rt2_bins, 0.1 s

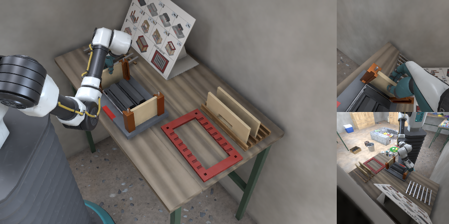R 529 -185 120, 1 -1 -100, 65 76 -1, 8, tips 16 35 125, 24 58 125, 6 58 125, -10 43 56, -22 42 51. Base. Camera -472 -601 1071, 65 11 -76, 16 -99 0

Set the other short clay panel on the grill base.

0 128 128 128 128 128 128 255 128 120 130 129 132 129 128 133 129 128 128 128 128 128 128 128 128 128
